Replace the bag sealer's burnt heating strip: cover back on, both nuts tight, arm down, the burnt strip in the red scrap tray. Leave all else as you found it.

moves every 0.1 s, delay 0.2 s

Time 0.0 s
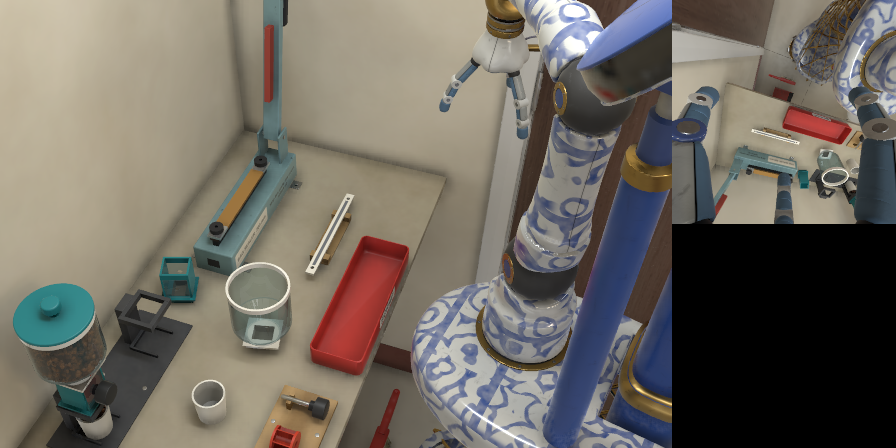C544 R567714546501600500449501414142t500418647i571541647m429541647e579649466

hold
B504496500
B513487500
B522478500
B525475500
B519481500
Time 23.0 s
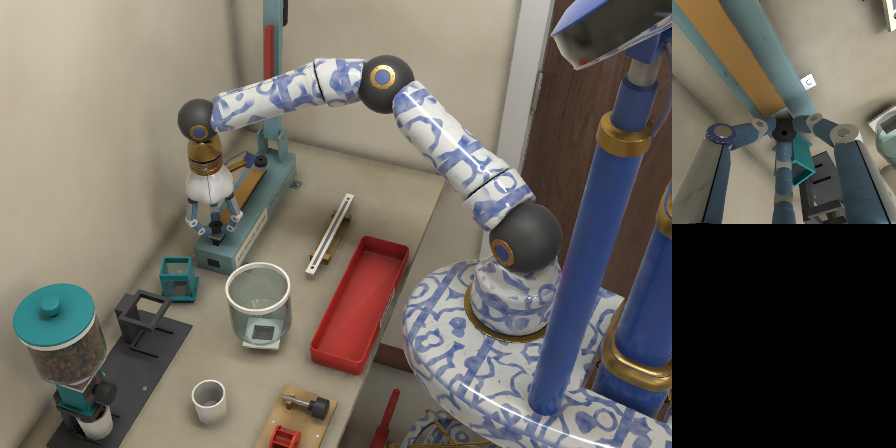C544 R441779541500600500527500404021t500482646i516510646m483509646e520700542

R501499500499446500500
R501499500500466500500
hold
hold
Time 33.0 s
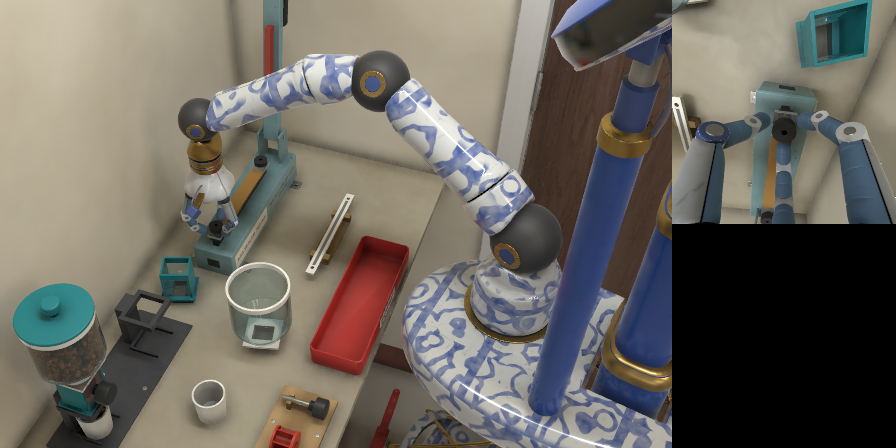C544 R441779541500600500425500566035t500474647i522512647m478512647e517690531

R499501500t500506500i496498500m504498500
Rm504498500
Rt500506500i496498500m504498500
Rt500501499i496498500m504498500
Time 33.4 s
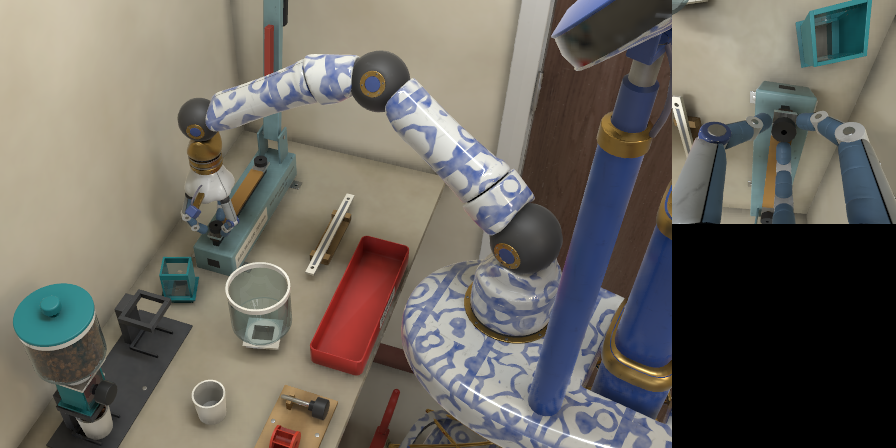C544 R441779541500600500425500566031t500477647i520512647m479512647e517690531

R499499500500497500500i499500500m505498500
R499500500500478500500t500507497i494496497m506497497
R500500500500458500500t500513495i488493493m512493493
R500500500500449500500t500516493i485490491m516492490e504508511
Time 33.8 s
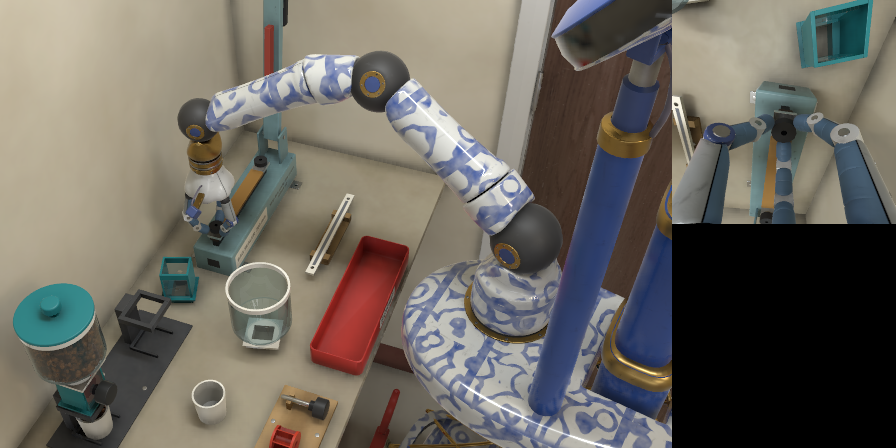C544 R441779541500600500424500565026t500479647i518510647m482510647e517690531

R500499500500448501500t500516493i484489491m517491490
R500499501500448501500t500515493
R500499500500447500500
R500499500500447500500i485489491
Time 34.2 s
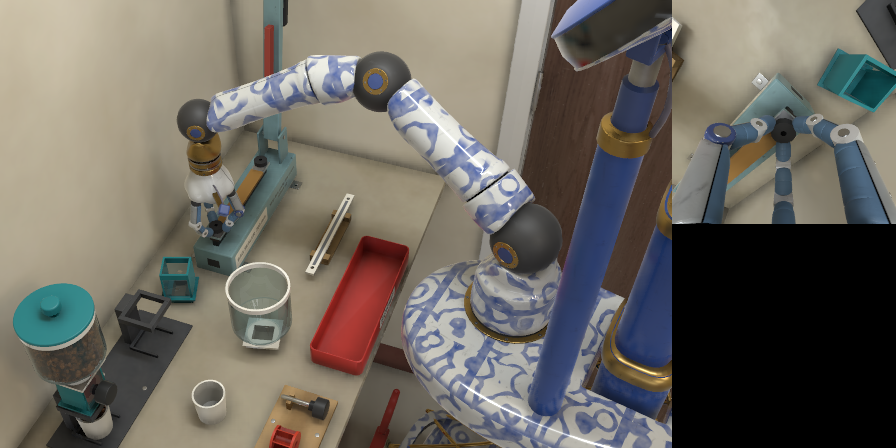C544 R441779541500600500400500500022t500481646i516510646m483509646e518693535

R500499500499448501500e503509510
R500499500499448501500
R500499500500447500500
R500499500500447500500
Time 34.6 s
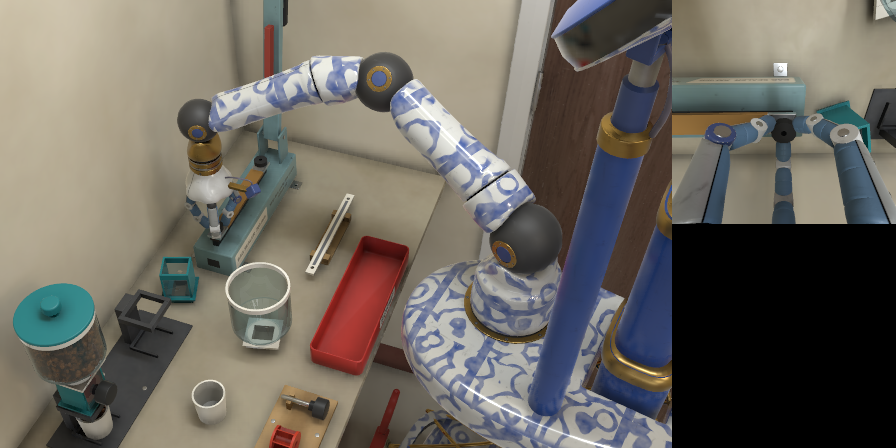C544 R441779541500600500430500429022t500481646i516510646m483509646e519696539

R500499500500448501500e502509509
R500499500500448501500
R500499500500447501500
R500499500499447500500
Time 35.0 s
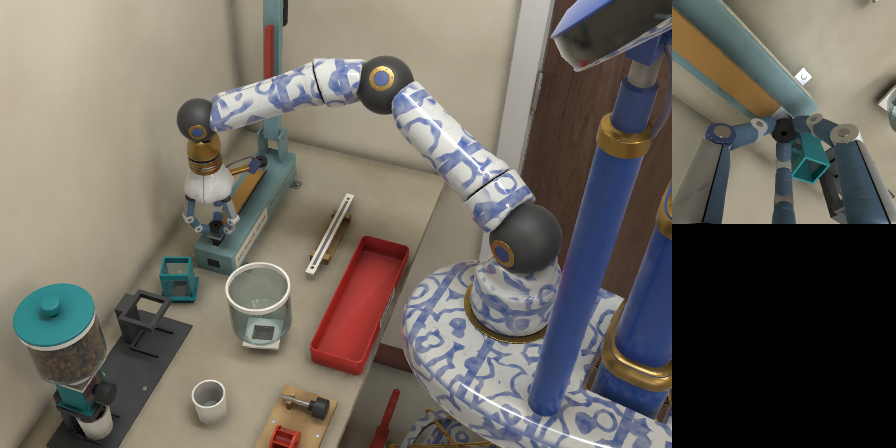C544 R441779541500600500502500400022t500481646i516510646m483509646e520700542

R500499500499449500500e501510506
R500500500500458501500
R500499500500469501500
R500498500500483500500
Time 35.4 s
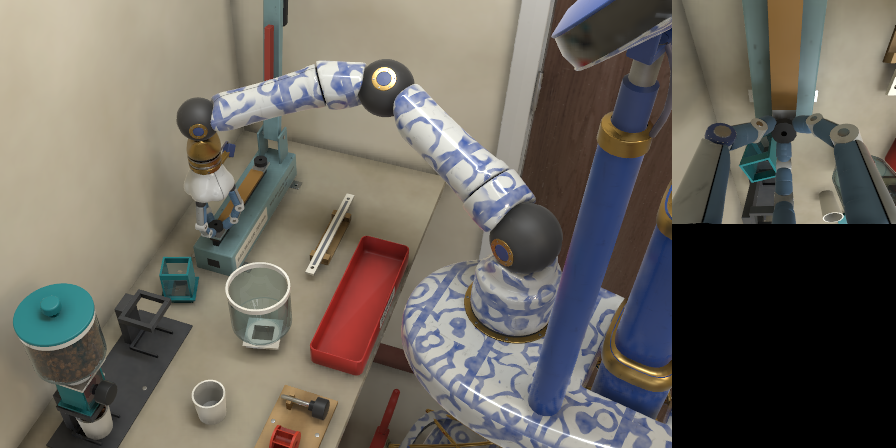C544 R441779541500600500572499431022t500481646i516510646m483509646e520704545

R500497500
R500496500
R500494500
R500493500
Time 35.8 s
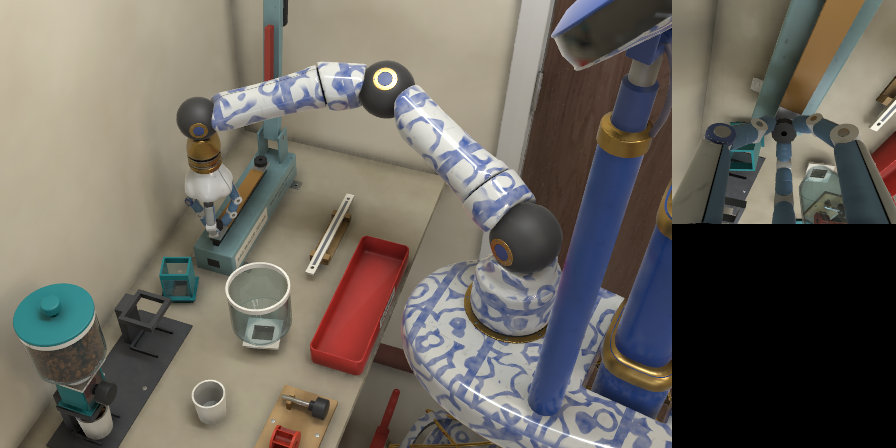C544 R441778541500600500589500455022t500481646i516510646m483509646e521704545

R501492500
hold
R500498500
Ri485488491
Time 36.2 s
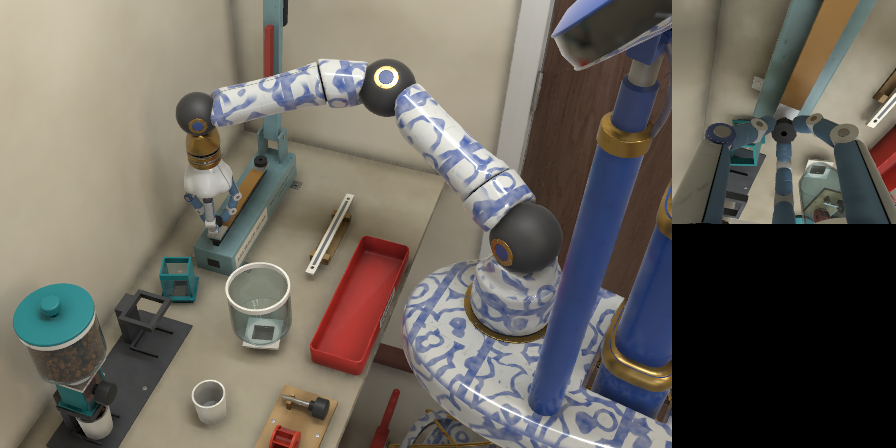C544 R441776541500600500589500454022t500481646i516510646m483509646e521703545

hold
R501500500500501500500
R508500498500505500500
R517500496500511500500
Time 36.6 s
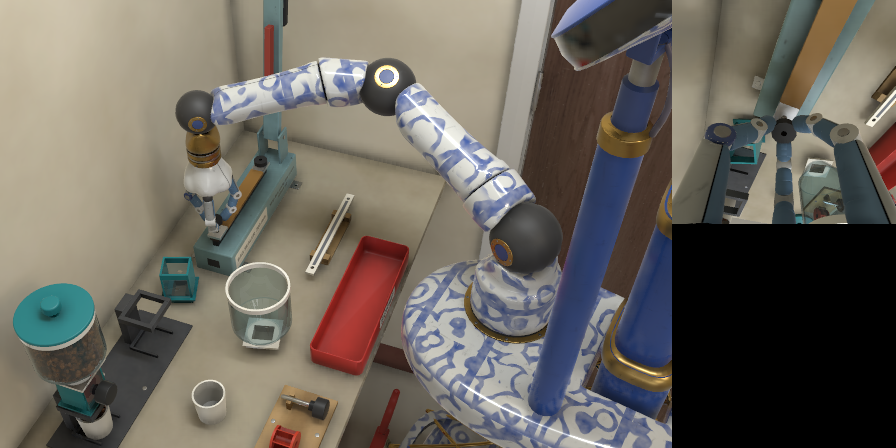C544 R441775541500600500589500454022t500481646i516509646m484509646e521703545

R529501496500520500500e525485511
R538503500500528500500
R545507509499533499500
R547511517499535499500
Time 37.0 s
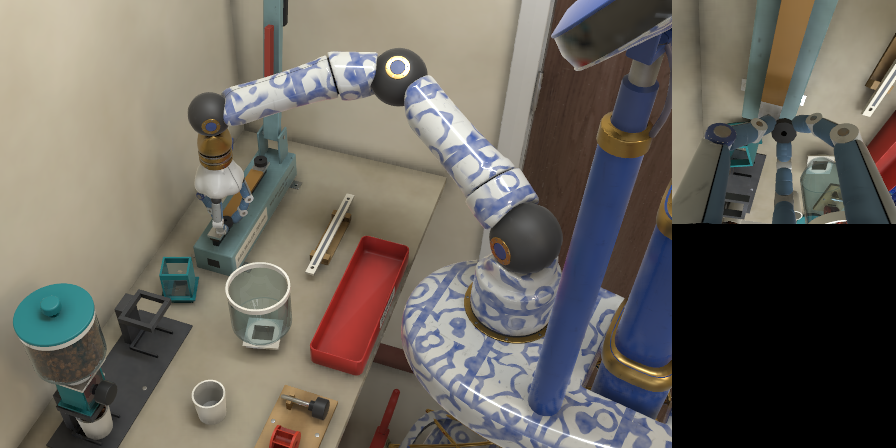C544 R448776540500600500580500440022t500481646i516509646m484509646e527698548

R544516522500536499500
R539520523500535499500e528492508
R528526518499533499500
R518532512500530500500
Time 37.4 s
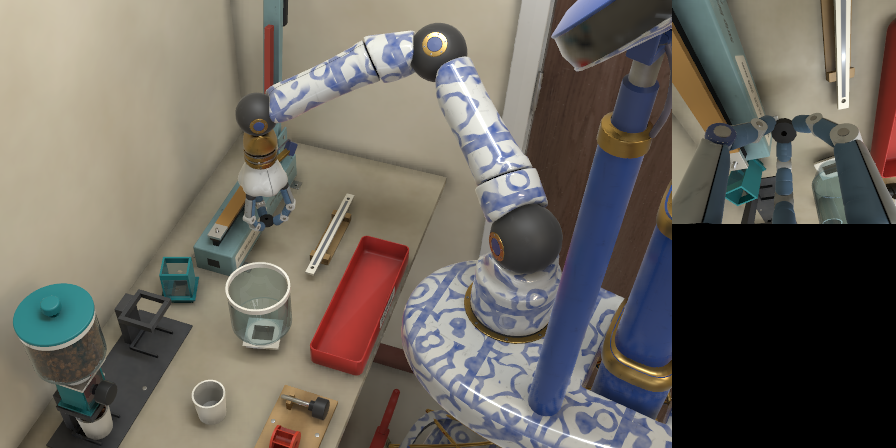C544 R467781547500600500539500408022t500481646i516509646m484509646e543690552

R508535506500526499500
R503533502500522499500
R500526501500514500500
R500518499
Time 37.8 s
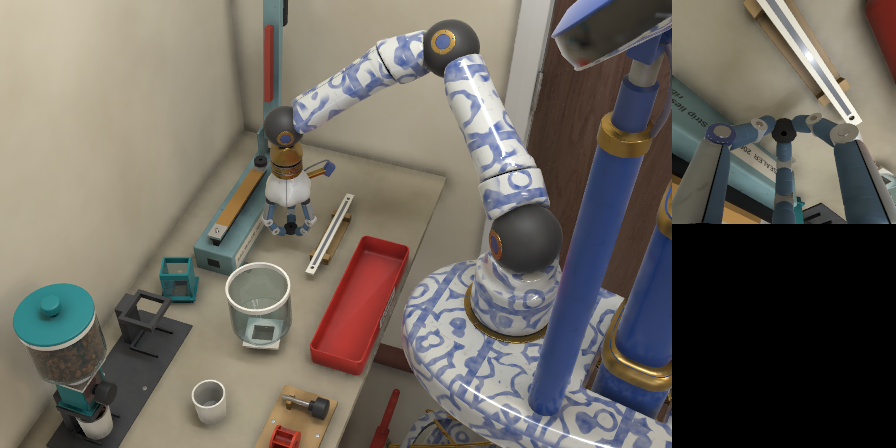C544 R476794552500600500495500400022t500481646i516509646m484509646e546691554

R501509500501501500500m515490491
hold
hold
hold
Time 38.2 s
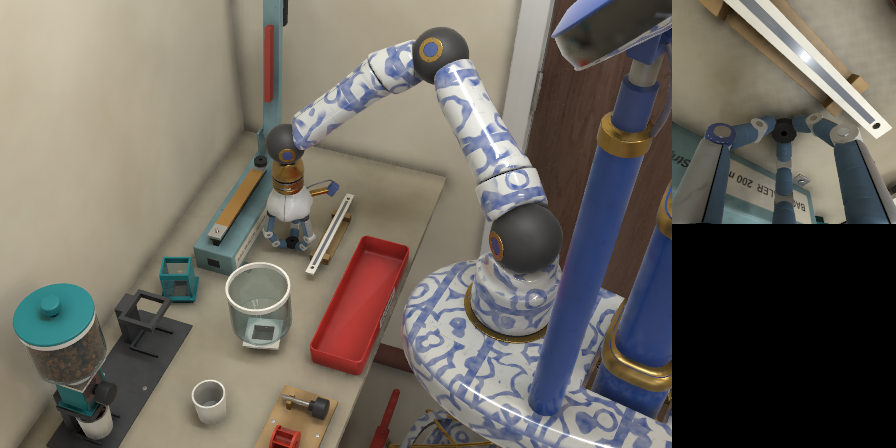C544 R476803553500600500482500402022t500481646i516509646m484509646e543694555

hold
Rt500507497i492494496m508495496
Rt500501500i499500500m501500500
Rt500499500i501500500m499500500
Rt500499500i501501500m499501500
Rt500498499i502501499m498501499
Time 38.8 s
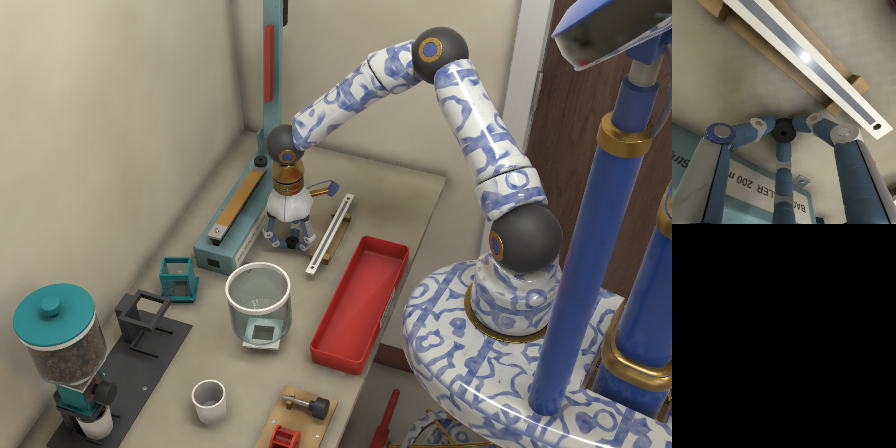C544 R476803553500600500482500402024t500480647i517510646m483510646e543694554

Rt500498499i502501499
Rt500494500i505503500m495503500
hold
hold
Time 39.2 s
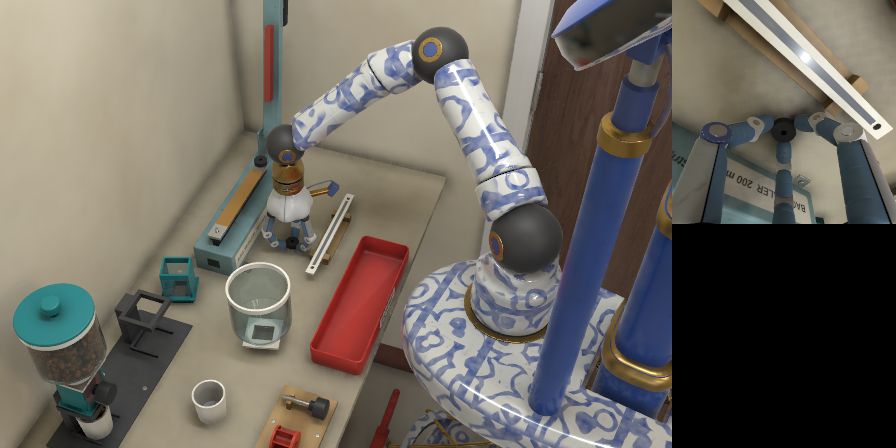C544 R476803553500600500482500402028t500478646i519511646m481511645e543694554

Rt500499500
hold
hold
R499491500t500498500i502501501m499501501
R499482500500504500500e506493498
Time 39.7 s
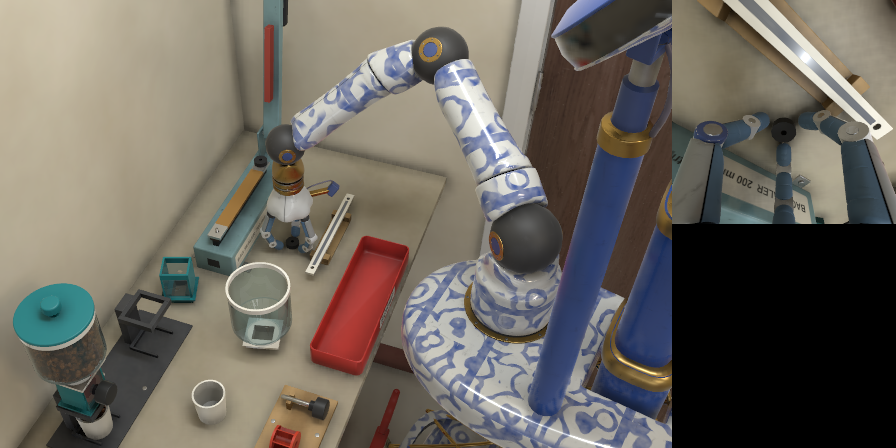C544 R476803553500600500482500402037t500473647i523513646m477513646e543694554

R496477501500521500500i501501500
R493476503501538499500
R491476503502548499500
R490476503502551500500
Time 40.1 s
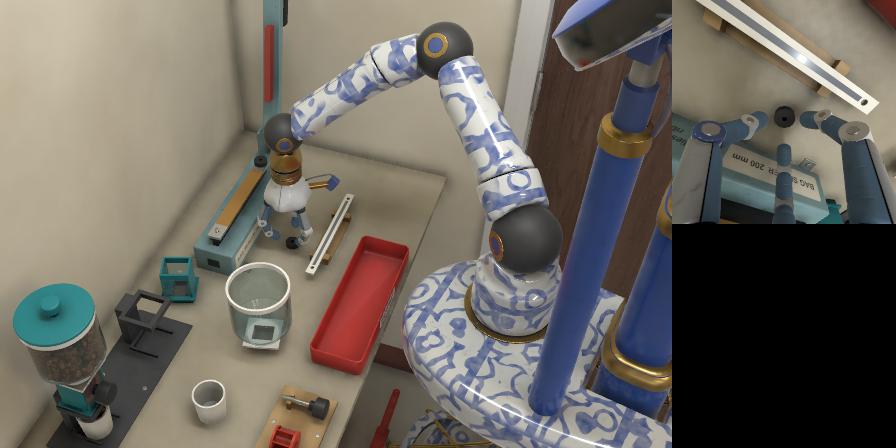C544 R475795553500600500461500408041t500471647i524514647m476514647e544691553

R491477504502551500500e492485484
R490478504502552500500e492487485
R491478504502552501500e491487483
R491479504502552501500e491488482
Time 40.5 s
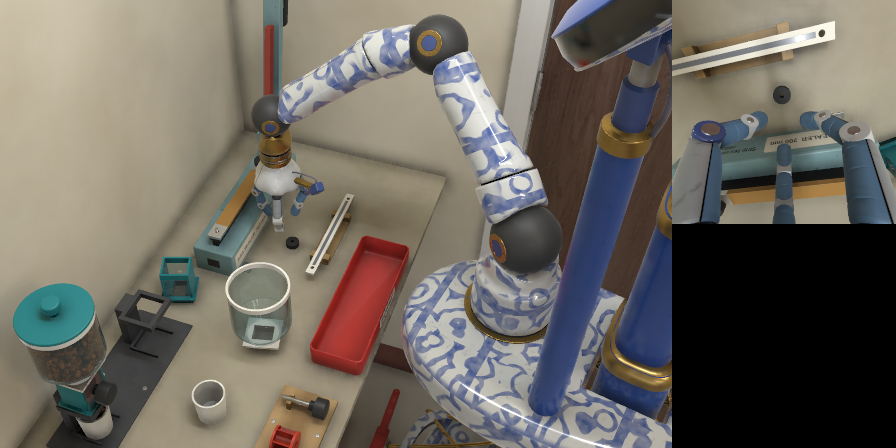C544 R471785554501600503408502460041t500471647i524514646m476514647e541683545

R491481506502552501500e491491484
R491483509503551501500e491493486
R492486511503551502500
R493489514503552502500
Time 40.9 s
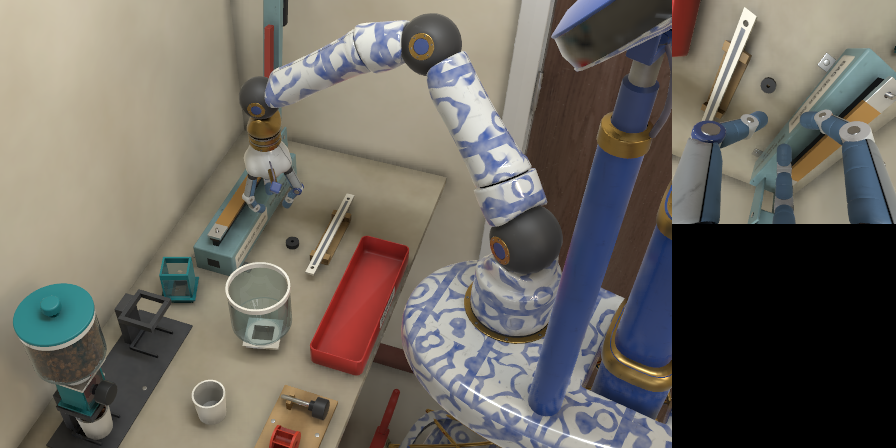C544 R467776557502600505407500537041t500471647i524514646m476514647e537678538

R494492517503552503500
R494495520503552503500
R495497522504551503500e490506498
R495499523504551503500
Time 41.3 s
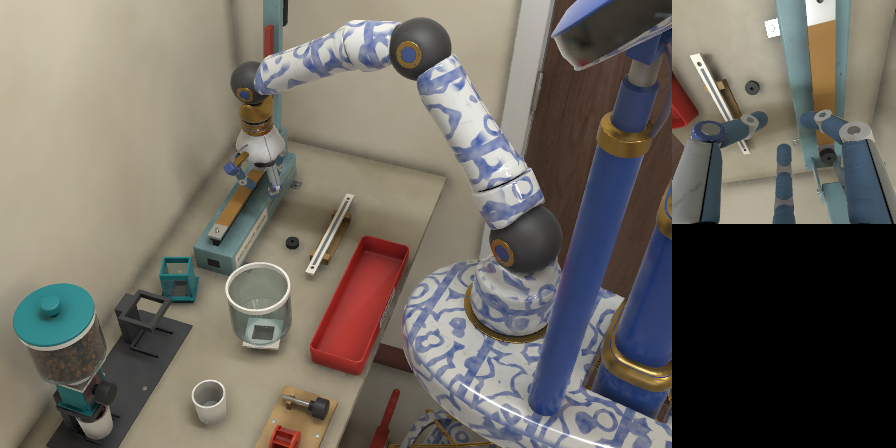C544 R464772563503600507461495592041t500471647i524514646m476514647e532677533

R496499524504552504500
R496499523504552504500
R495499523504551505500
R495499523504551505500
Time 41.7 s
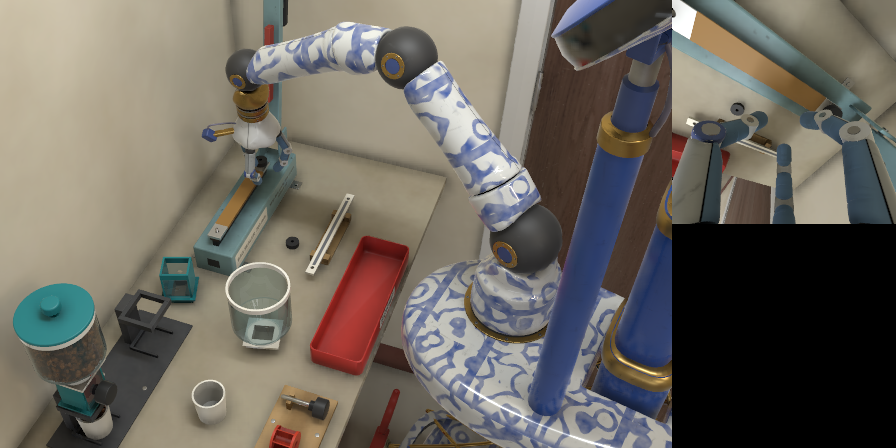C544 R462771574504599509538490592041t500471647i524514646m476514647e527680532

R495499523504551505500
R495499522504549505500
R496499519504540504500e492514504
R498499514503529503500
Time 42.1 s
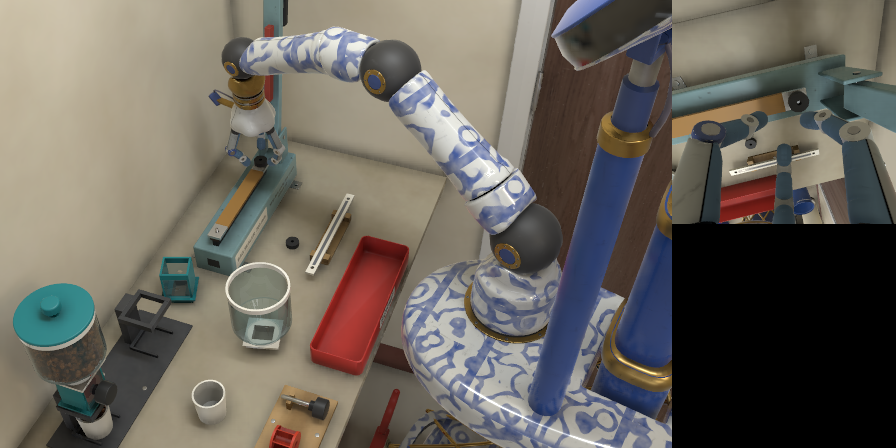C544 R459771584505599511592491539041t500471647i524514646m476514647e521686531

R499500507502516502500
hold
hold
hold
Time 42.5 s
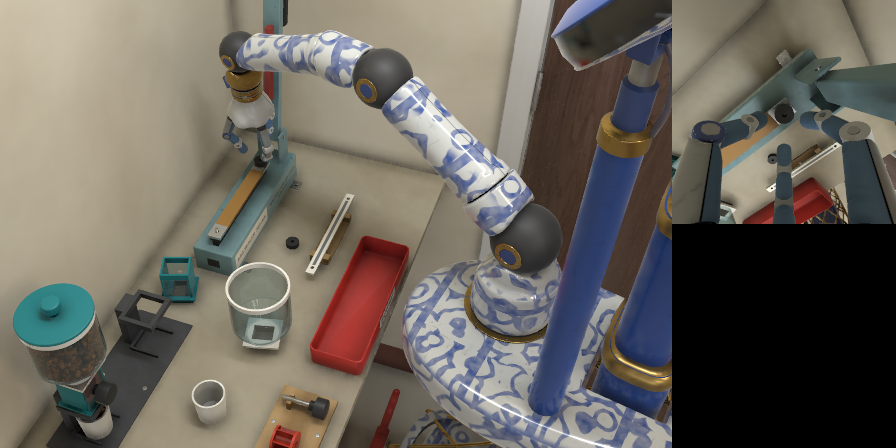C544 R459771589505599513600495502041t500471647i524514646m476514647e518690533

R501504501t500502500i499499500m502499500
R502510503t500504499i496497499m506497498
R502516504t500502500i499499500m501499500
R502518504t500505499i495497499m506496498
